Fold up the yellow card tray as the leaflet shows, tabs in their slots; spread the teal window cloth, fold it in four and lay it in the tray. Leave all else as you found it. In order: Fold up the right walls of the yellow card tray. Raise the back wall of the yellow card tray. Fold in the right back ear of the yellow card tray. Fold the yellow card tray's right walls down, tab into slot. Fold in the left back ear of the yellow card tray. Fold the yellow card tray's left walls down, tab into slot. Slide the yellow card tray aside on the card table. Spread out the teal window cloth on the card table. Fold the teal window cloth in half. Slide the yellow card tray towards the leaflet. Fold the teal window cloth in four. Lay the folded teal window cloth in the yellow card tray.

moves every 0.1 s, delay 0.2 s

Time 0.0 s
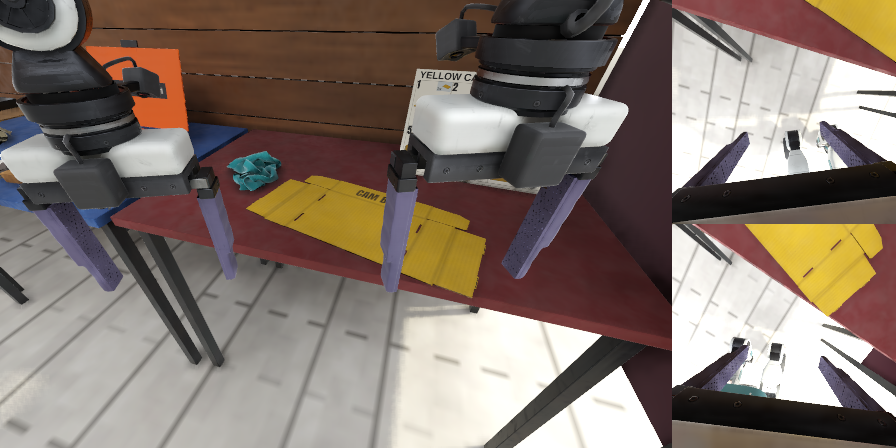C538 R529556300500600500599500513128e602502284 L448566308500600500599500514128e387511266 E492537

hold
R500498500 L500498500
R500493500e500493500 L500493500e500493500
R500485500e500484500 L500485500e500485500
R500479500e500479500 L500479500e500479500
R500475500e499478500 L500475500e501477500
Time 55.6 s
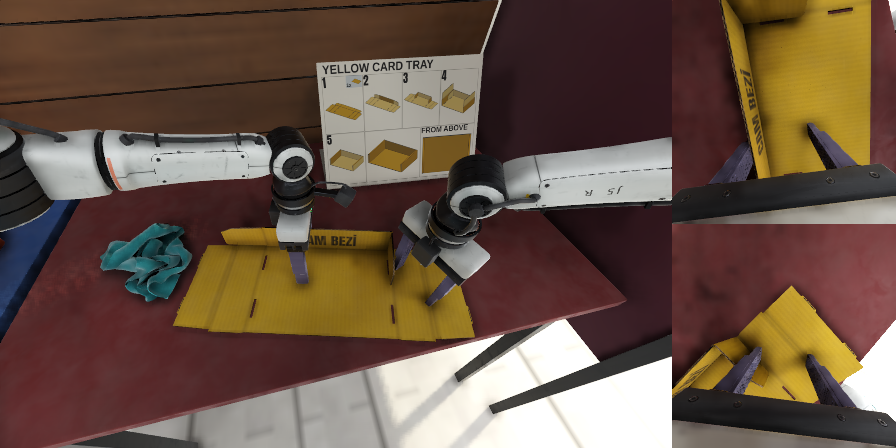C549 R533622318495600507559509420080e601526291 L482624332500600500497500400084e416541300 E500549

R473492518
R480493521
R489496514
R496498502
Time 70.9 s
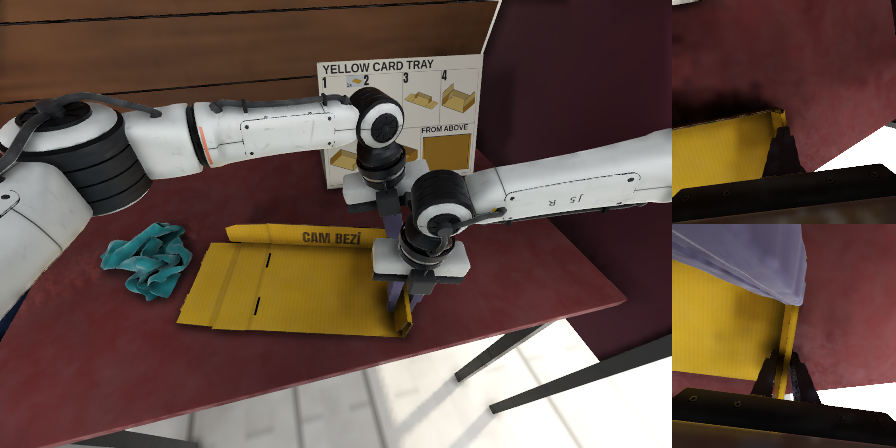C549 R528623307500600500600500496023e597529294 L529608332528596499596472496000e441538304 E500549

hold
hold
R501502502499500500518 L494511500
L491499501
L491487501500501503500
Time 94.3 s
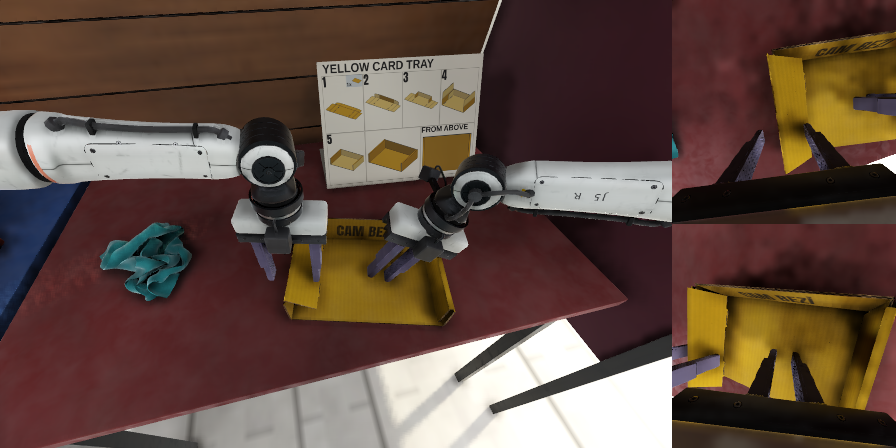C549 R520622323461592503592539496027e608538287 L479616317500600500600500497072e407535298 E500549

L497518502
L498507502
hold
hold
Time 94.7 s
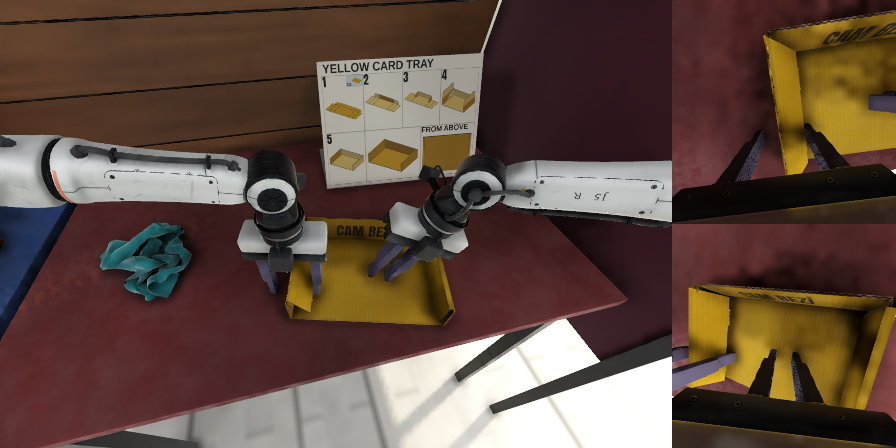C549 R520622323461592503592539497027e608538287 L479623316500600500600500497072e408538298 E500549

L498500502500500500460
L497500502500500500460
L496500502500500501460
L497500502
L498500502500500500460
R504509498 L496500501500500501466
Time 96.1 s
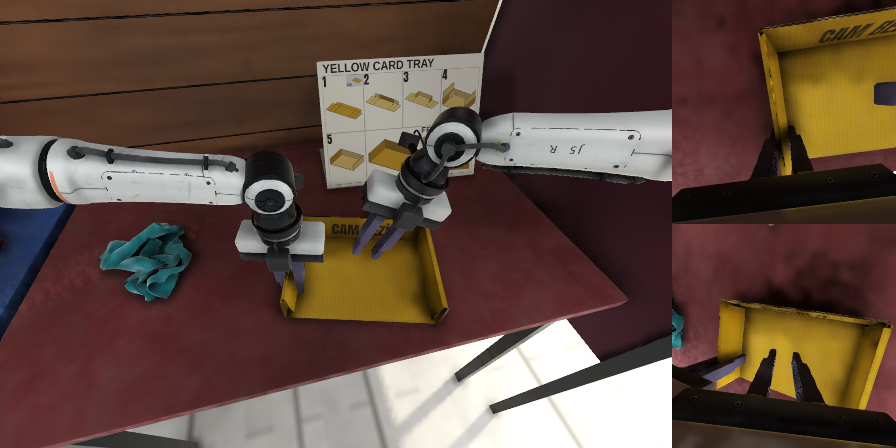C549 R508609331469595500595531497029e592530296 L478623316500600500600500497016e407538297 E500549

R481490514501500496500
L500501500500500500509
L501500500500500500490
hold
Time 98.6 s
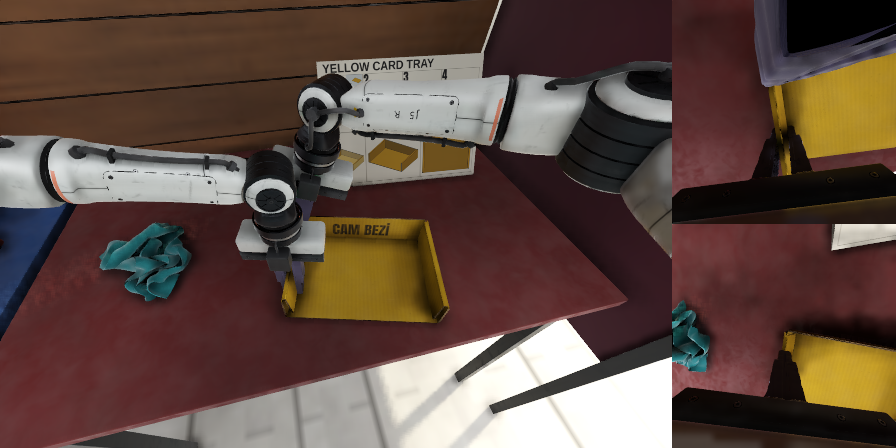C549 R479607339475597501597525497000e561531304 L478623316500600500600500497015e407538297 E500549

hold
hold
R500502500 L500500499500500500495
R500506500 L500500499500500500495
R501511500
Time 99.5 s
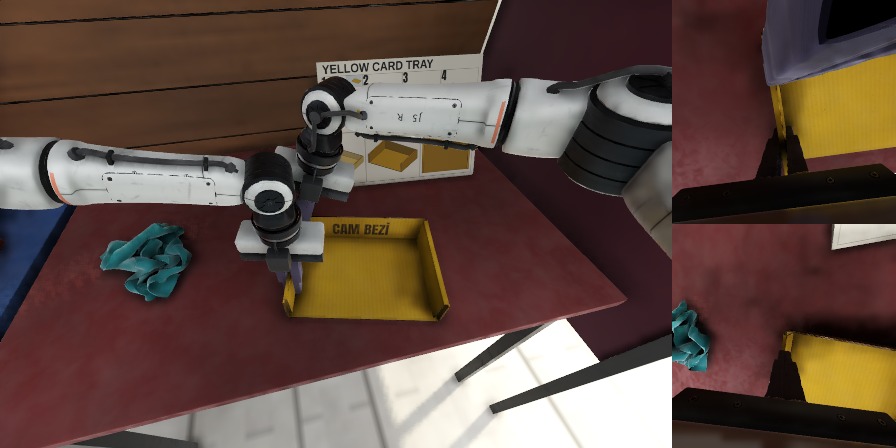C549 R479608340474596501596526497000e562532304 L477624317500600500600500497008e407539298 E500549

hold
hold
L501499499500501500509
hold
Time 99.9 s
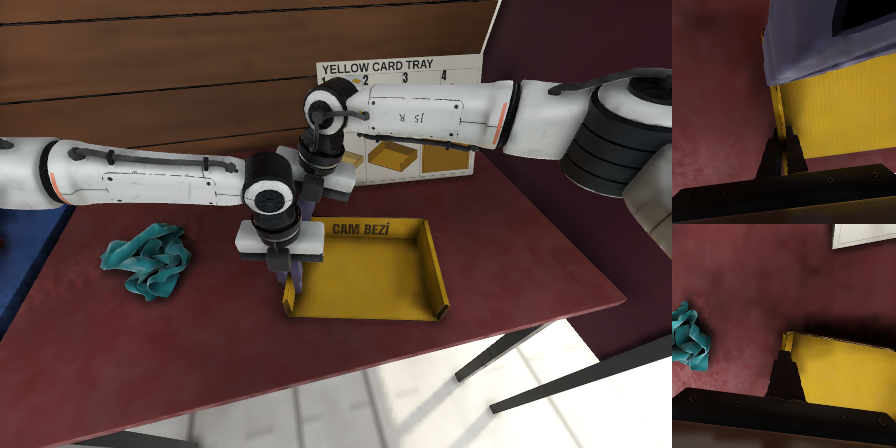C549 R479608340473596501596527497000e562532304 L477624317500600500600500498008e407539298 E500549

hold
hold
L501500500499501500509
hold
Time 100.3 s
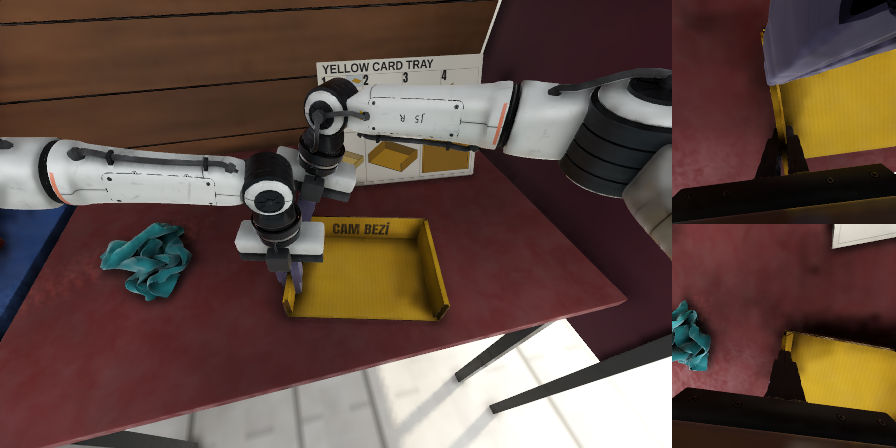C549 R479608340473596501596527497000e562533304 L477623316500600501600500497010e407538297 E500549

hold
hold
hold
R510500500500500498540 L501500500500500500518
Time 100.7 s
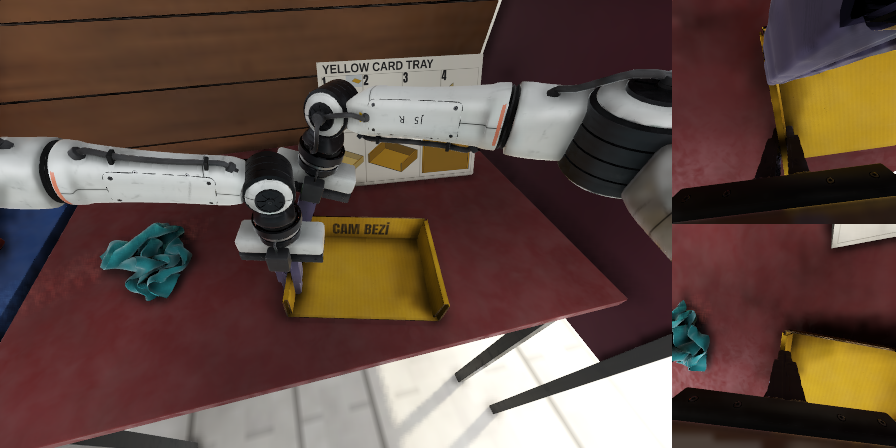C549 R479608340473596501596527497000e562533304 L477623316500600500600500497010e407538298 E500549

R519484498501500497540 L501496500
R526479492503500495540 L500477501
R532485484504500493540e523475494 L499456500
R536496479505501491540 L496451499500501500500
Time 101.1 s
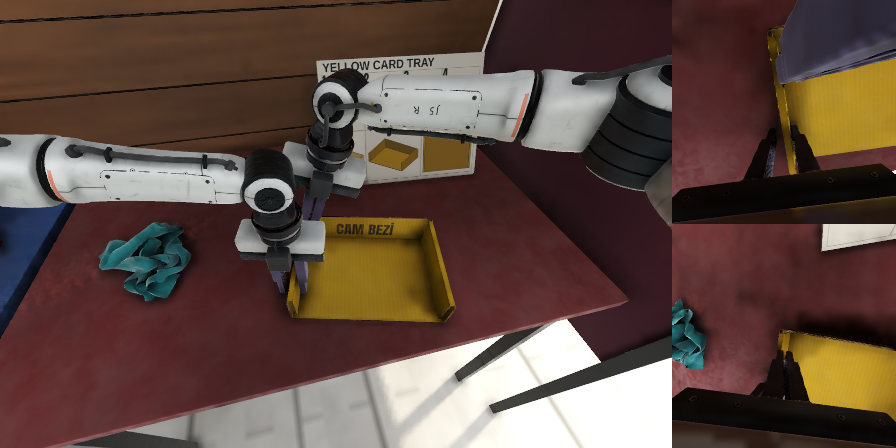C549 R486603338477597502597523497026e568528303 L478619316500600500600500497028e407536297 E500549

R539503476505501489540 L491457500500504500500
R539506475505501489540 L476472499500510501500
R537509476505501490527 L462487498500516501500e471491482
R527520480505499492500 L451496501499519501500
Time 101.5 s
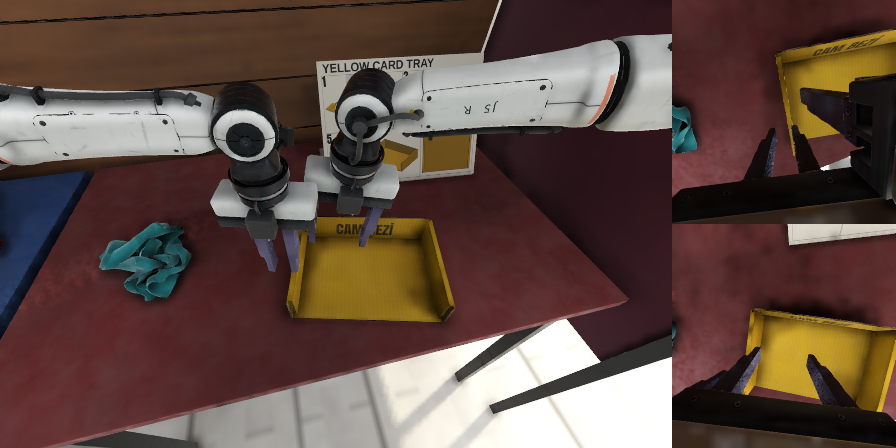C549 R503603328492599510600508496103e578519300 L473601315499600502599501488028e401528293 E500549

R516528490503499495500 L447501499499522501500
R508534496501500497500 L447503498499523502500
R502534498 L447502498500523502500
R500530500 L447502498500523502500
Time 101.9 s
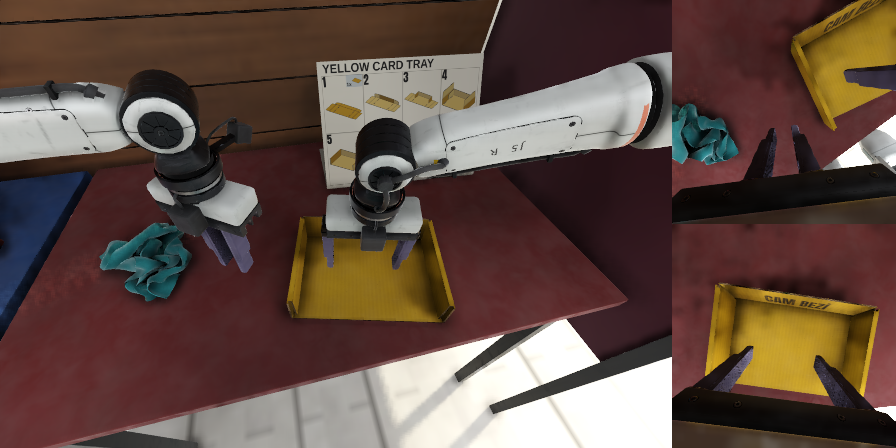C549 R512615322500599515600500497110e581521299 L450600315499600502590502457028e384528281 E500549

R500524500 L447502498500523502500
R500513500 L447502499501523502500e475504462
R503505501 L451502499501521502500e480503465
R519505504500499500500 L470502499500513502500e490501480
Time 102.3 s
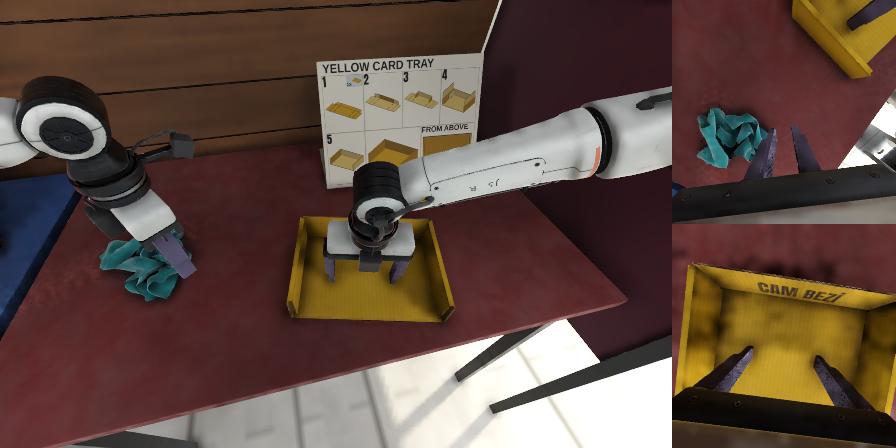C549 R511624322501599515600500497110e579527301 L427601314498600504570504429028e370531264 E500549

R537505508500497500500 L490501500
R546505509499497500500
R546505509499497500500e535498484
R546505509500496500500 L500500501
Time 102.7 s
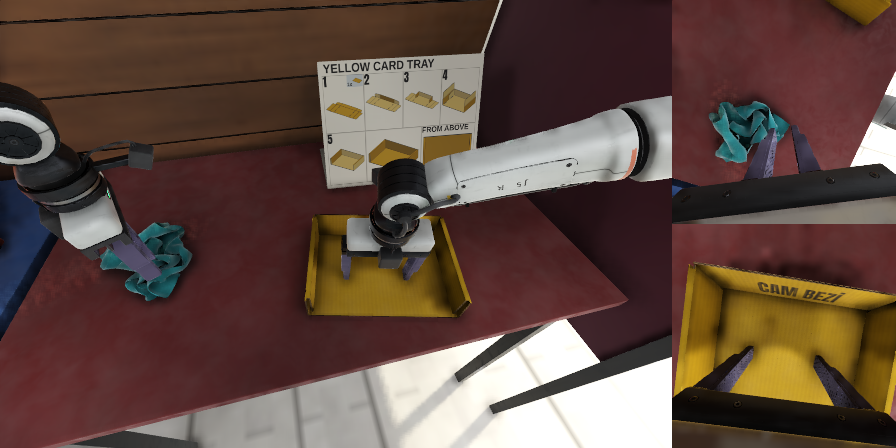C549 R523623325500599515600500500110e590526297 L419601314497600504561505421028e368531258 E500549

R546505509500496500500
R546505508500497500500
R546505508500497500500
R546505509499497500500
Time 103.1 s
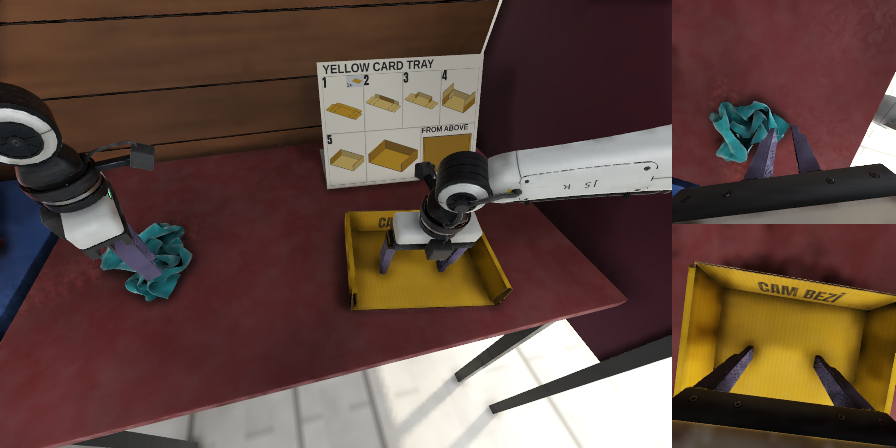C549 R542624329499599516600500506110e604526289 L419601314497600504561506421028e368531258 E500549

R543502508499497500500
R528487504e516494483
R510469502e508484488
R500457501
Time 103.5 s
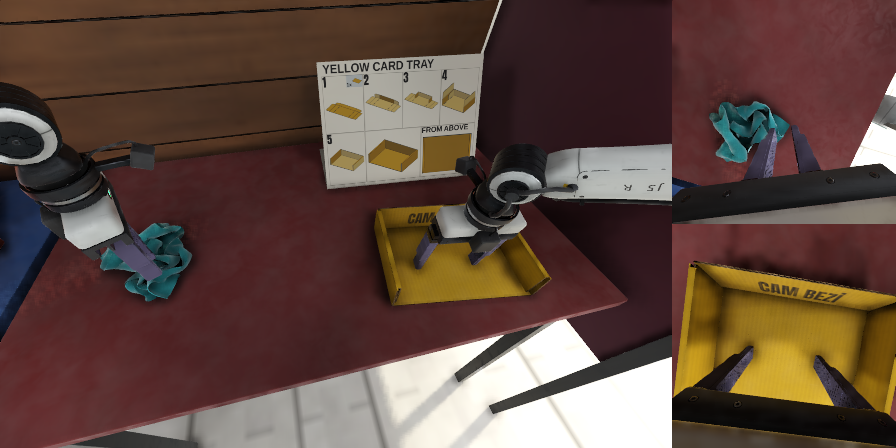C549 R558622332498599515600500510110e614525279 L419601314496600504561505421028e368531258 E500549

R500457500
R501458500
R500461500
R499476500
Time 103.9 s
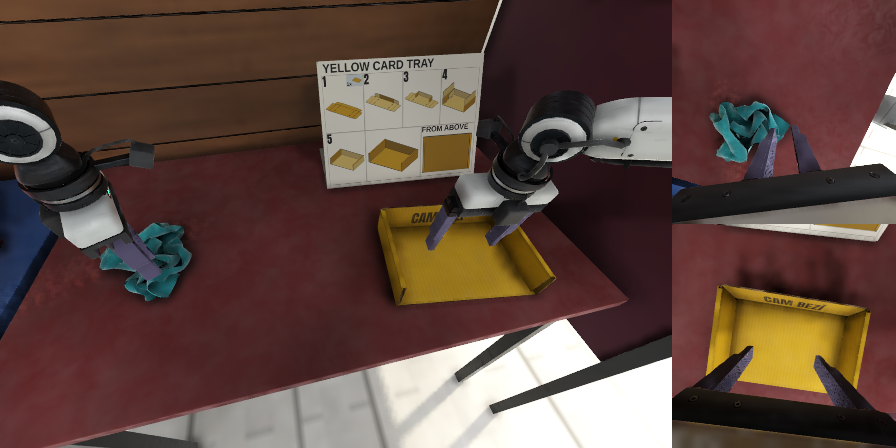C549 R559603332498599515600500510110e616518275 L419601314496600504561506421028e368531258 E500549

R500493500
hold
hold
hold
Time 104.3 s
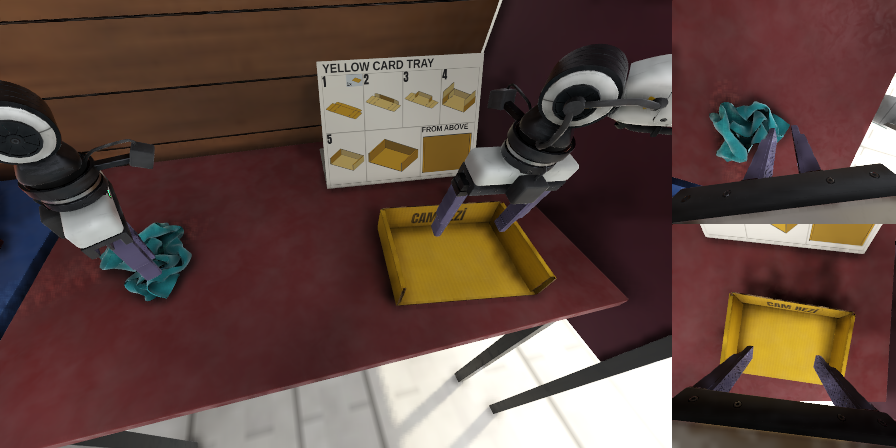C549 R559597332498599515600500510110e616516274 L419601314496600504561506421028e368531258 E500549

hold
hold
R500500500
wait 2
L500517492
L500535486
L500540485
L500535488
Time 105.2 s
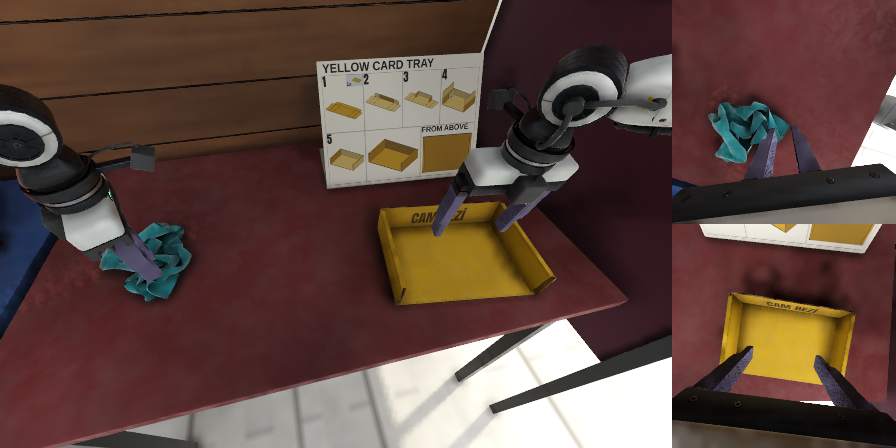C549 R559597332498599515600500510110e616516274 L419609311496600504561506421028e367534257 E500549

L499527495
L497518501
L494509507
L493504509
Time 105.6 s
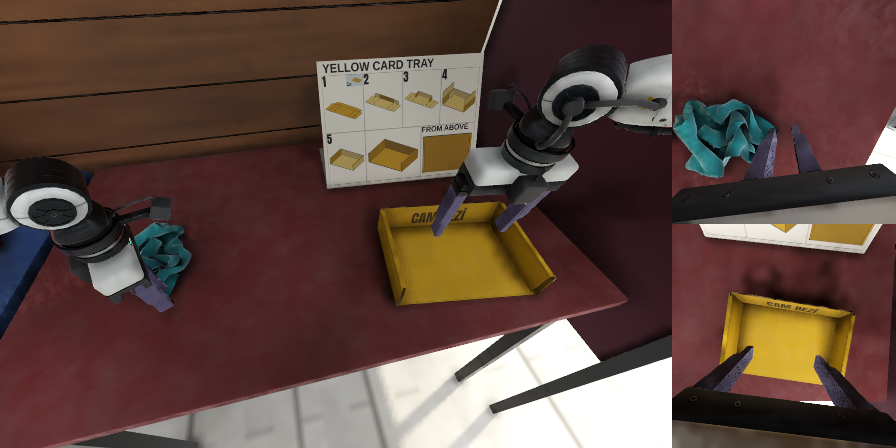C549 R559597332498599515600500510110e616516274 L418621308496600504561506421028e367537256 E500549

L495506508
L497510505
L498508502
hold
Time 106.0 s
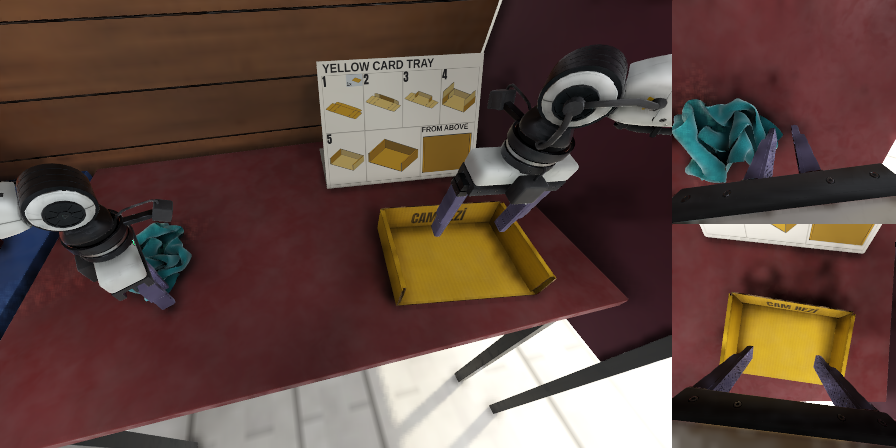C549 R559597332498599515600500510110e616516274 L416624312497600504562505421027e367538257 E500549

hold
hold
L499504499500500500493
hold
L499503499499500499500
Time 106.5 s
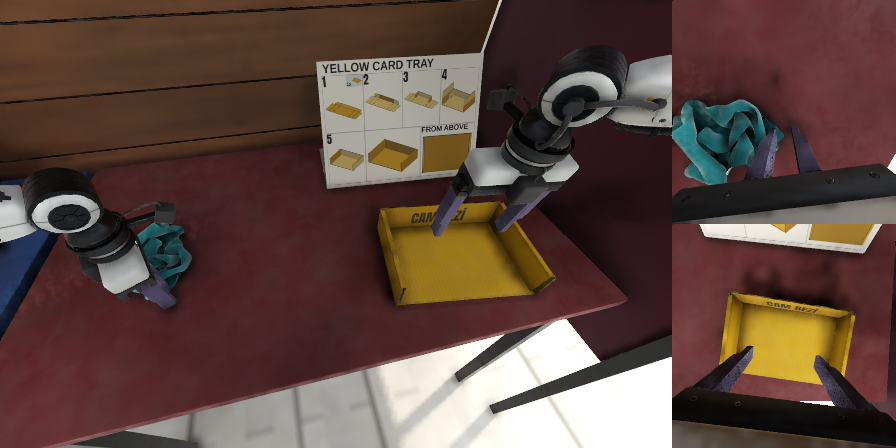C549 R559597332498599515600500510110e616516275 L416624312496600505561506421027e367538257 E500549

L500503499499500499493
L500504498499500500493
L501504498499500500493
L501504498499500499494
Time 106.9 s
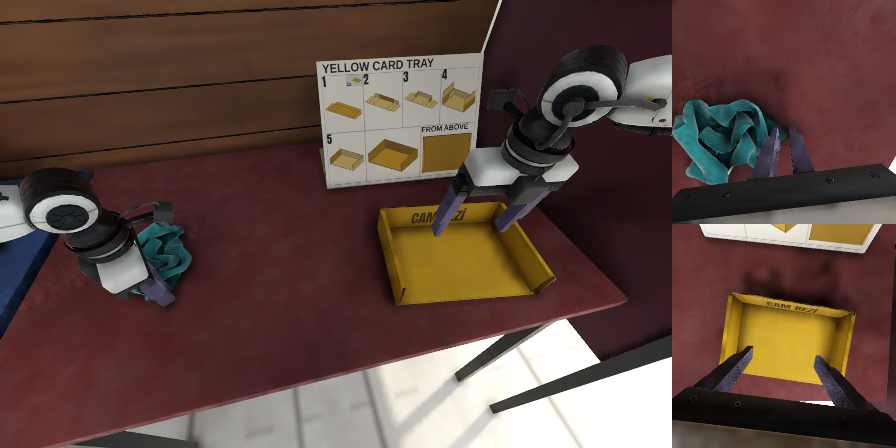C549 R559597332498599515600500510110e616516274 L416624312496600506561507421014e367538257 E500549

L500504497498500499496
L500504497498500499497
hold
hold
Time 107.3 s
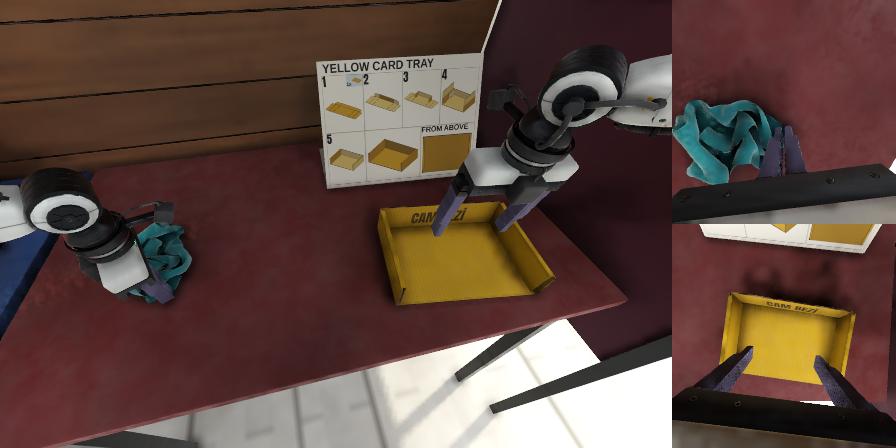C549 R559597332498599515600500510110e616516275 L416624312496600505561506421000e367538257 E500549

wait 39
L501500497
L501489497
L500477499e498491497
L500471500
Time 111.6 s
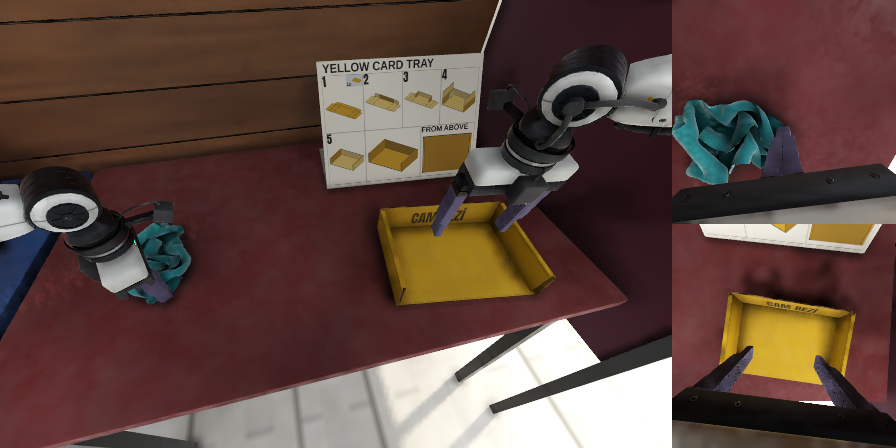C549 R559597332498599515600500510110e616516274 L416622311497600504561505421000e367538256 E500549

L500476500
L500488500
hold
hold
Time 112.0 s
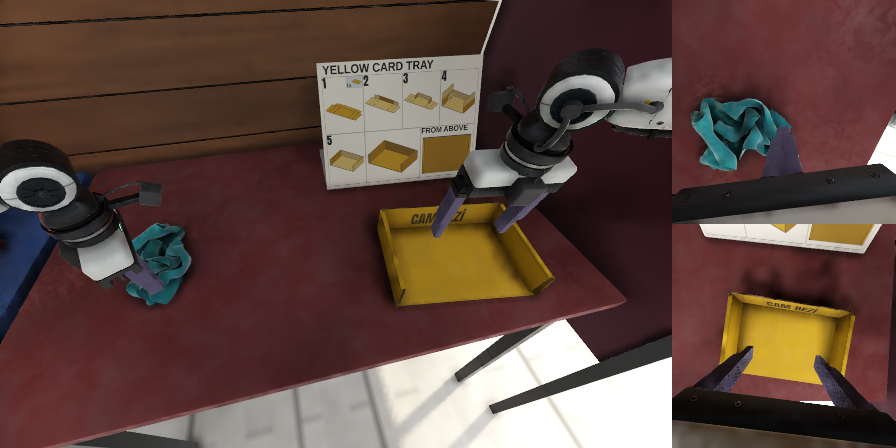C549 R559597332498599515600500510110e616516275 L416613312497600504561505421000e366535255 E500549

L503496500501514500540
L506492499502529501500
L507491499502534501500
L507491499501534500500
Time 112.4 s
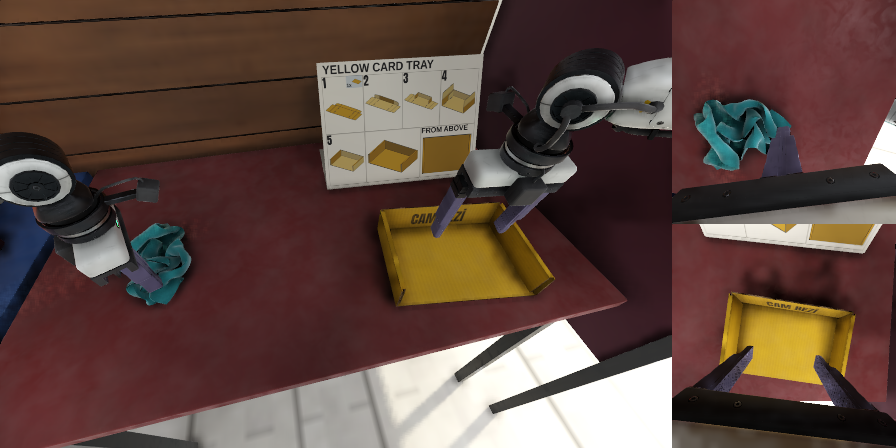C549 R559597332498599515600500510110e616516275 L417612311498600506549506413000e366535254 E500549

L507491499501534500500
L507492499501531500500
L505495499501519500500
hold
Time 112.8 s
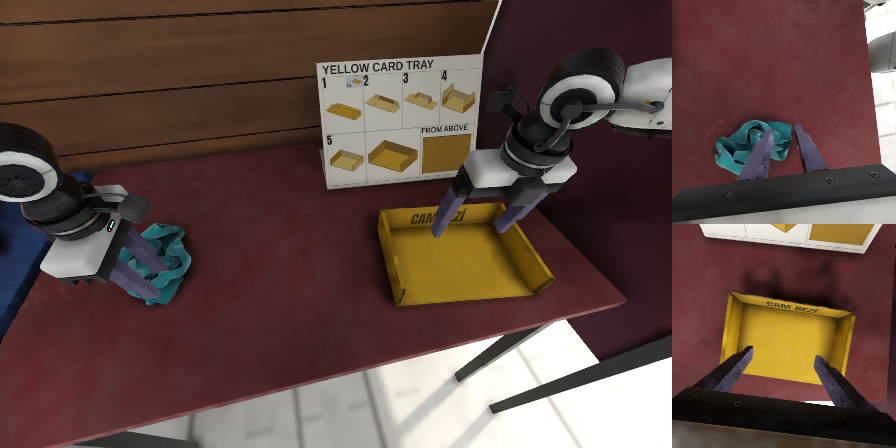C549 R559597332498599515600500510110e616516275 L420607311501600508494509401040e366535253 E500549

hold
hold
Re500500499 L495517501500502500500e500500500
L491533502500505500500
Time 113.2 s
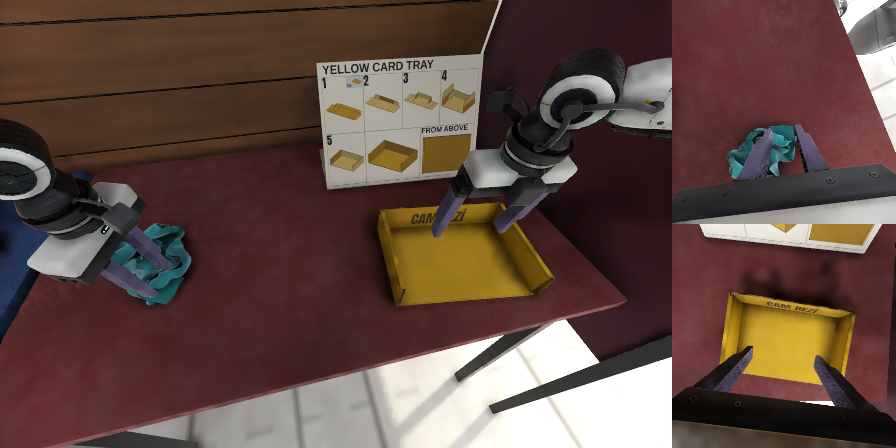C549 R559597332498599515600500510110e616516275 L421607311501600509488509401040e365535253 E500549

L491535502500505500500
L493531501500503500500
L497524501500502500500
L499517501
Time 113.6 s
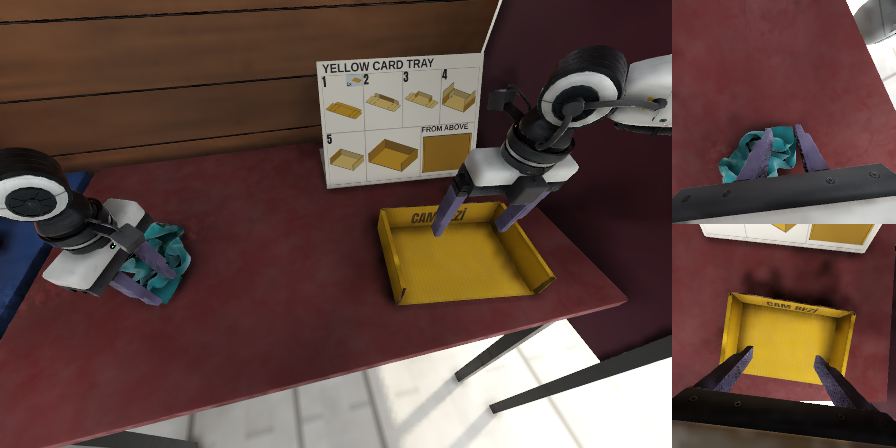C549 R559597332498599515600500510110e616516274 L418619311502600508483509402040e365537253 E500549

L500509500
hold
hold
hold
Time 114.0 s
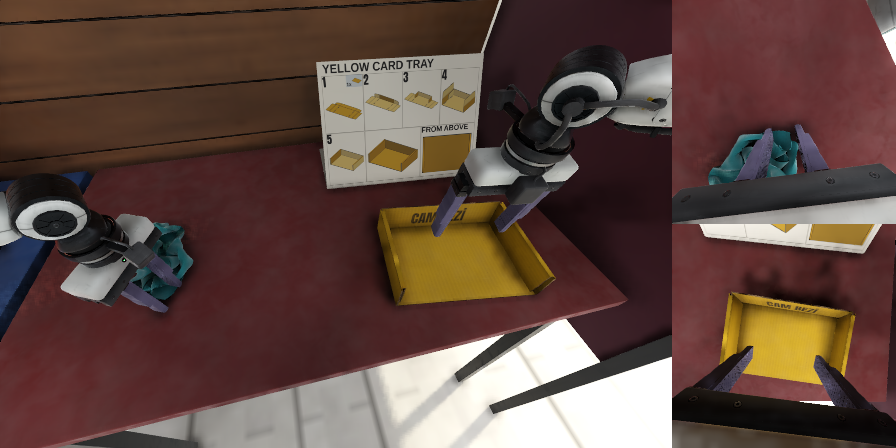C549 R559597332498599515600500510110e616516275 L417624312502600509481509402040e366538254 E500549

hold
L500505499500500500496
hold
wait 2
L501505500500500500496
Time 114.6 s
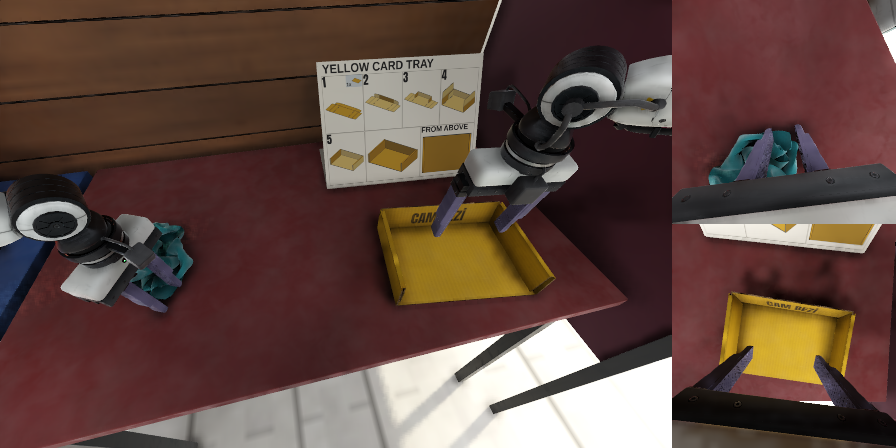C549 R559597332498599515600500510110e616516275 L417624312501600509481509402038e365538254 E500549

hold
L500505500499500499496
hold
L500504499500499500496
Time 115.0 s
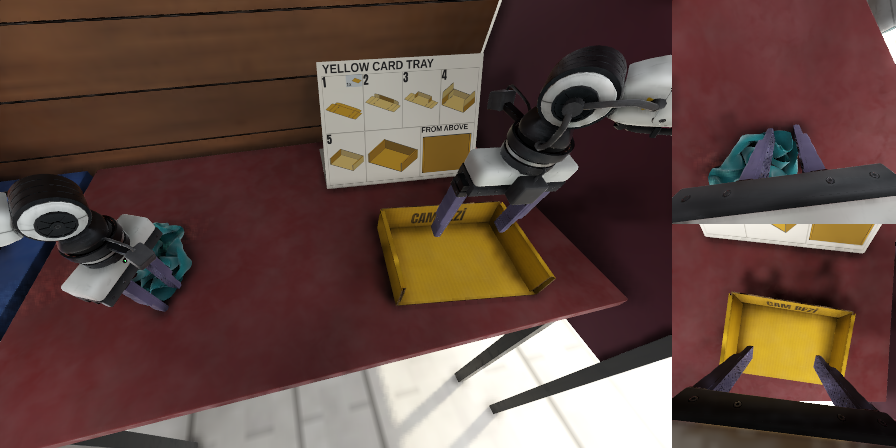C549 R559597332498599515600500510110e616516275 L417624312502600509481509402031e366538254 E500549

hold
L500505497498500500496
hold
L500505497498500500496
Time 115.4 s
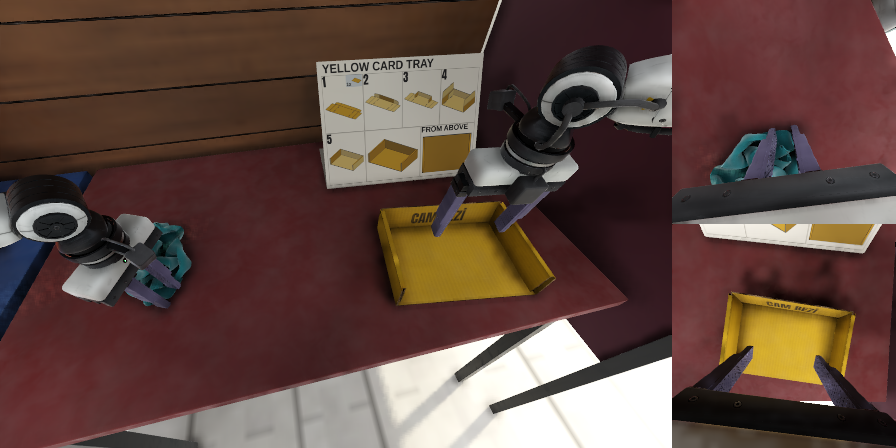C549 R559597332498599515600500510110e616516275 L417624313501599510481510402024e366538254 E500549

hold
L500505496498500499496
hold
L499505496498500500496
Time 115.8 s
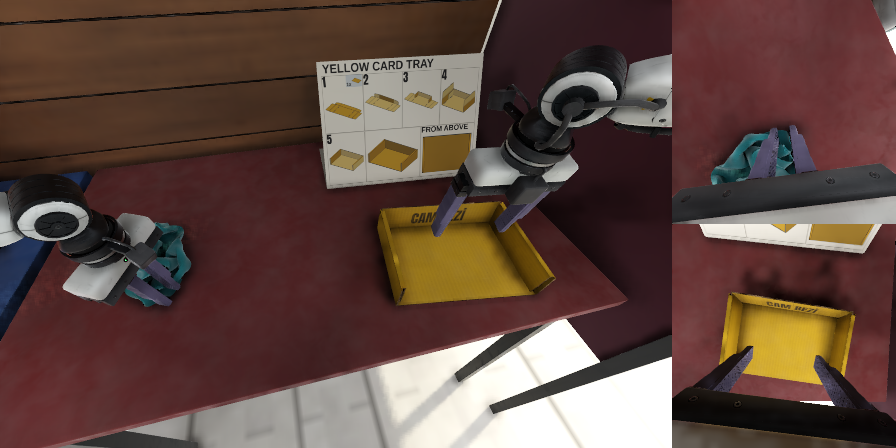C549 R559597332498599515600500510110e616516275 L417624313502599510481510402018e365538254 E500549

hold
L500505496498499500496
hold
L499505497498500500497
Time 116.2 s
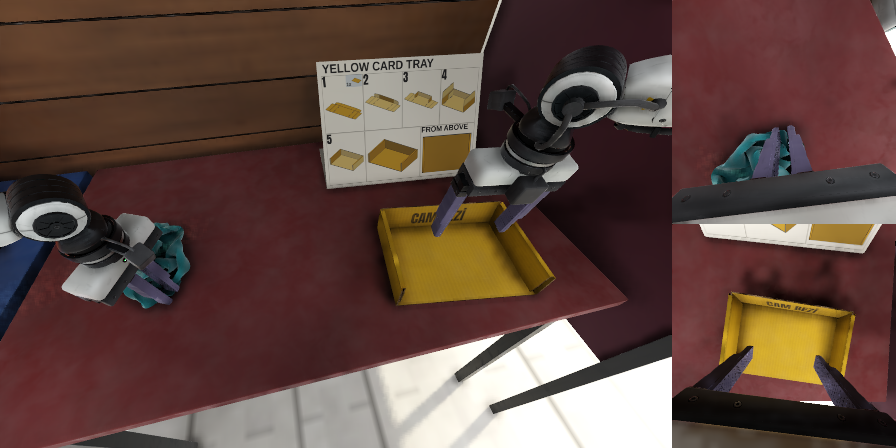C549 R559597332498599515600500510110e616516275 L417624313501599510481510402012e365538254 E500549

hold
L499505497498500500497
hold
L500505497
